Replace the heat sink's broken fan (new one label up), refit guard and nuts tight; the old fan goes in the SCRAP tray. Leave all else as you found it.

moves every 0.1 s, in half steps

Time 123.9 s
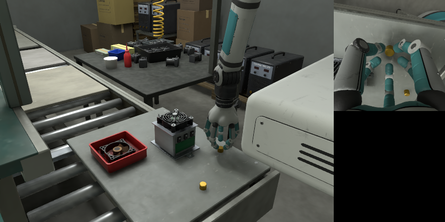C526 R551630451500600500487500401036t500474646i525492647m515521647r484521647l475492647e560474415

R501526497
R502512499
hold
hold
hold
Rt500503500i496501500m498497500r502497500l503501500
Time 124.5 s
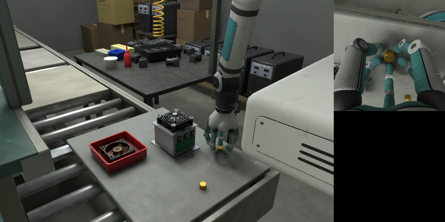C526 R551635451500600500487500401036t500474646i525492647m515521647r484521647l475492647e560477416

Rt500505500i495501500m497496500r503496500l505501500
Ri495502500m497496500r503496500
Rt500505500i494502500m497496500r504496500l505501500
Rt500504500i494502500m497496500r504496500l505502500
Rt500504500i494502500m497496500r504495500l505502500
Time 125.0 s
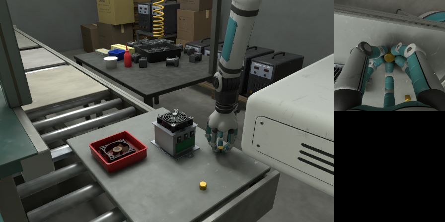C526 R551635451500600500487500401021t500481646i517495647m511515647r489515647l482494647e560477416

Rt500505501i494502500m497495500r503495500l505502500
Rt500505500i498500499m496495499l505502499
Rt500501499i495501498m498497498r503496498l503501498
Rt500505496i489503494m494493495r506491494l509503495
Rt500509494i484505491m491488491r510487490l514504491
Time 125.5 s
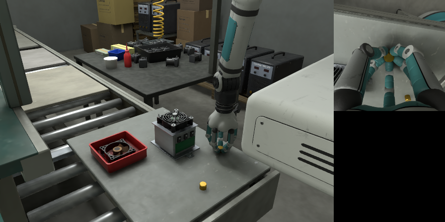C526 R551635451500600500487500401016t500483646i515495647m509512647r491513647l484495647e560477416

Rt500511494i483506490m490488491r510486490l516505491
R499484498
R499458498i484506490
R498432501500496500500
R496412501498490501500l515504491
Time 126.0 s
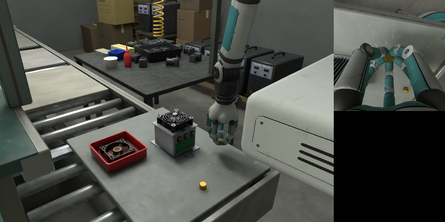C526 R550624451500600500490500401015t500484646i514495647m509512646r491512647l484495647e560470414

R490402502498486501500
R482398503500484500500
R471402507500484500500
R460408512500484500500
R446424515500484500500
